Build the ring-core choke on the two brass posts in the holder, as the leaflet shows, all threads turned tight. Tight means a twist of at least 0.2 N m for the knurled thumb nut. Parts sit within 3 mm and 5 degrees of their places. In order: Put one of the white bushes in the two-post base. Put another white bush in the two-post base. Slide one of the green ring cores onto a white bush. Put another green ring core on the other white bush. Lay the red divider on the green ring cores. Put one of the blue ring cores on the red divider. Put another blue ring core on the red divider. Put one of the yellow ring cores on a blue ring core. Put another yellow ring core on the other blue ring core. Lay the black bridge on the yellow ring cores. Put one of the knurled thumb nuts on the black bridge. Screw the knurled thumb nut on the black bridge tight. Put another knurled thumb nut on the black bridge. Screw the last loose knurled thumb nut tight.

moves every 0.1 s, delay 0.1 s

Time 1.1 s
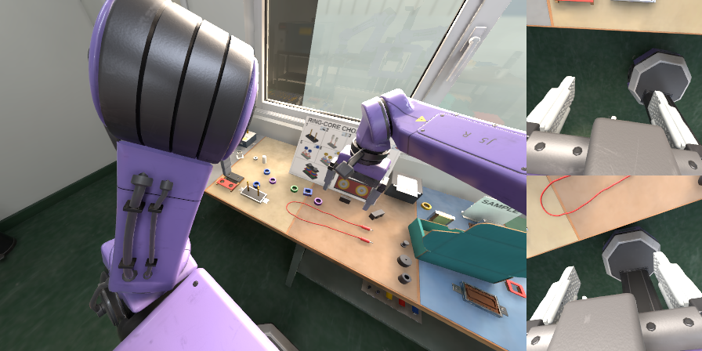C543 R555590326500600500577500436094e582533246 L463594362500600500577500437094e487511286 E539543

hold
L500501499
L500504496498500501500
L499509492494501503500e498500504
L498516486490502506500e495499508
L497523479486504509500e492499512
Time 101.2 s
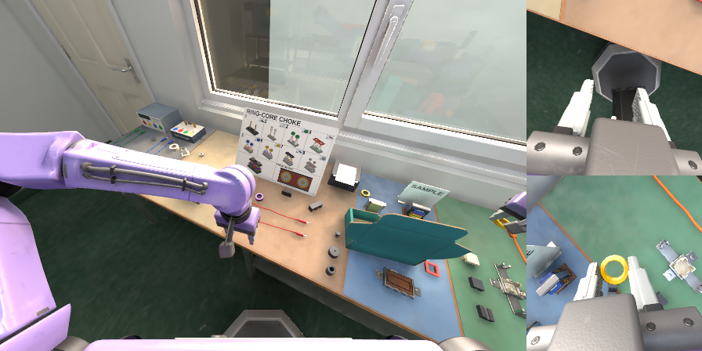C547 R679618312536591522552501414035e632590223 L486619304501600500596499471051e408536290 E500547

R461467449499518500500e492492465 L499500500
R457473448499520500500e490484459
R455479447499523500500e488480458
R453486446499528500500e487475460
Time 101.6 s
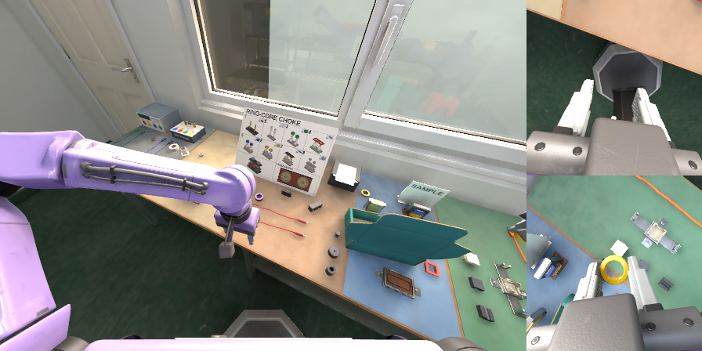C547 R668607296540590515534501406035e629589212 L486619303500600500596500471051e408536289 E500547

R452492445499533501500e486473464
R453499447499535501500e485473467
R454503450499535501500e484477469
R461506459499529500500
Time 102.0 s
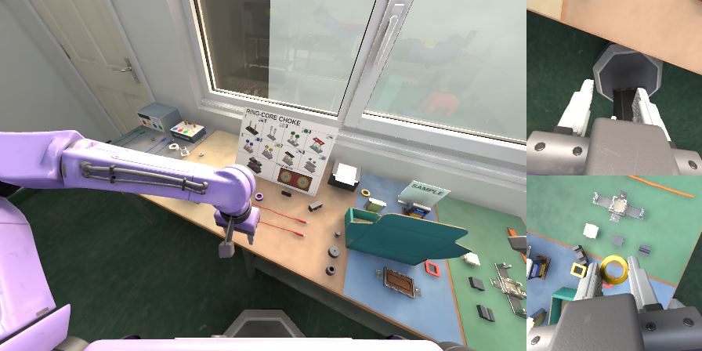C547 R653604279542591502502501400035e625582199 L486619303500600500596500471051e408536289 E500547

R470506469499522500500
R481506481499514501500
R490503490
R495502496
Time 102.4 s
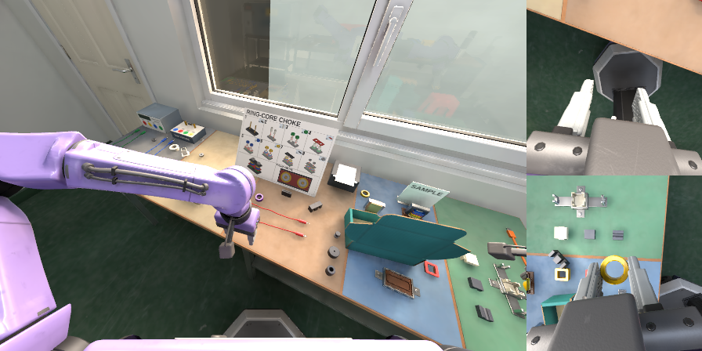C547 R643606268541591490475501403035e621579193 L486620304500600500596500471051e409536290 E500547

hold
hold
hold
hold
B500500498
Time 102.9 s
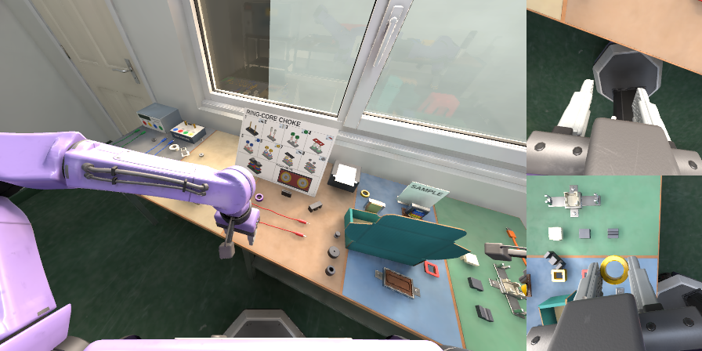C547 R641607267540591489473500404035e620579192 L486620303500600500596500471051e409536290 E500547

B500500493
B500500487
B500500480
B500500475
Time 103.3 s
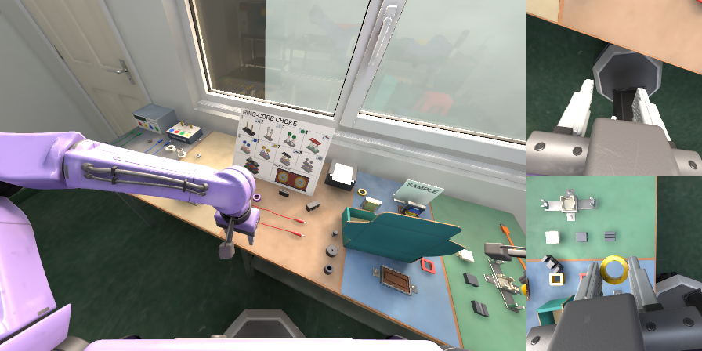C547 R641607267540591489473500404035e621579193 L486620303500600500596500471051e408536289 E500547

R501499499 L501500500 B500500470
B500500465
B500500460
R500500499 B500500455
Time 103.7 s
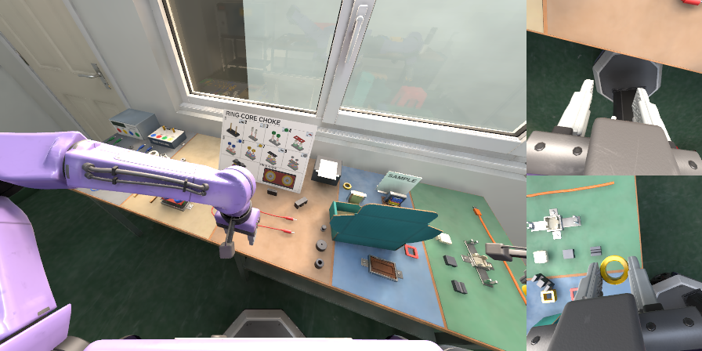C547 R642607267540591489473500404035e621579194 L486620303500600500596500471051e408536288 E500547

B500500450
B501500445
B501500441
B500500438
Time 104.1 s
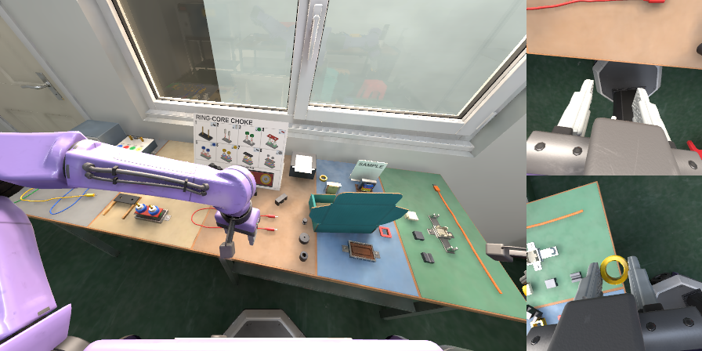C547 R642607267540591489473500404035e621579195 L486620304500600500596500471051e407536288 E500547

R500500499 B500500434
B500500430
B500500426
L501500500 B500500423
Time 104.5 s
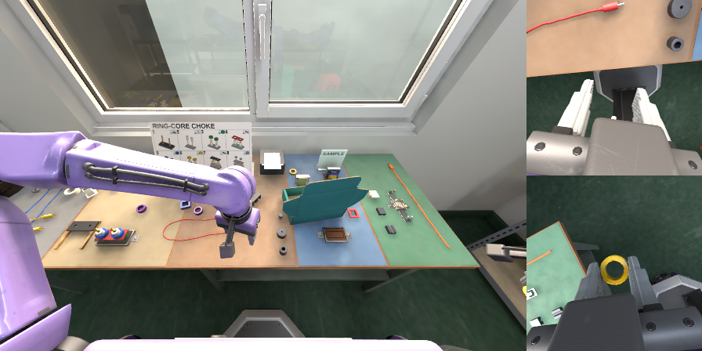C547 R642607266540591489473500404035e621579195 L486620304500600500596500471051e407536287 E500547

B500500421
R500500500500501500500 B500500419
B501500417
B501500415
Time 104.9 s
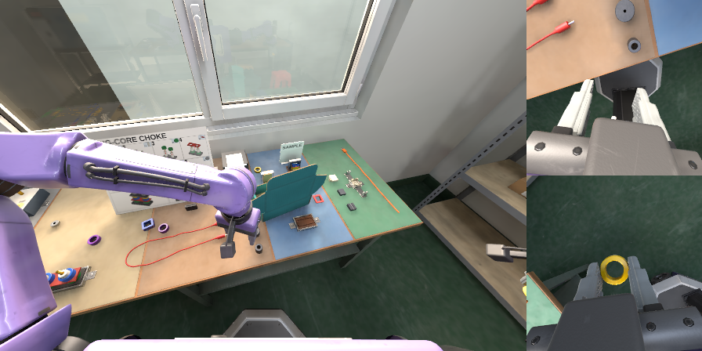C547 R642607266540591488472500404035e621579195 L487620303500600500596500471051e407536287 E500547

R500499500 B500500414
B500500413
B500500412
B500500412
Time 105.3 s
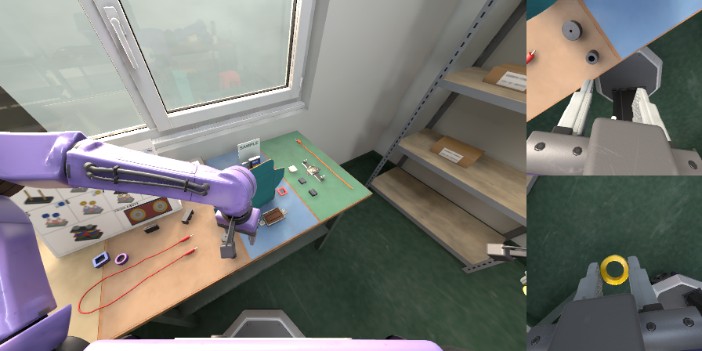C547 R642607266540591488472500404035e621579196 L487620304500600500596500471051e407536287 E500547

R500500500 B500500413
B501500414
B501500414
B500500415
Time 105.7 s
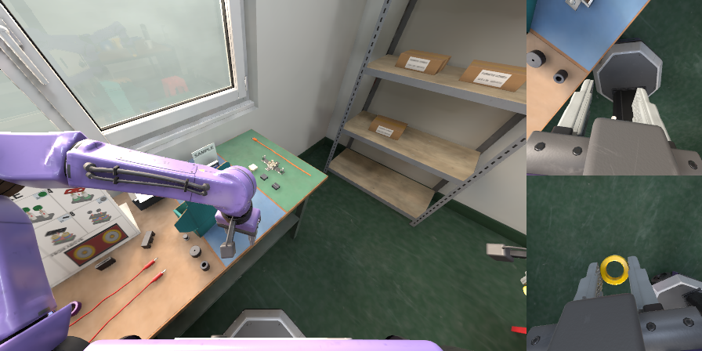C547 R642607266540591488472500404035e621579196 L487620304500600500596500471051e407536287 E500547

B500500417
B500500420
B500500422
B500500425
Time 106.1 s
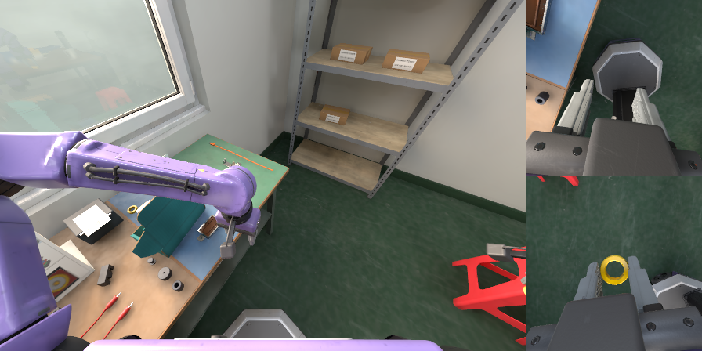C547 R642607266540591488472500404035e621579195 L487620304500600500596500471051e407536287 E500547

B501500428
B501500432
B500500435
L499500500 B500500439
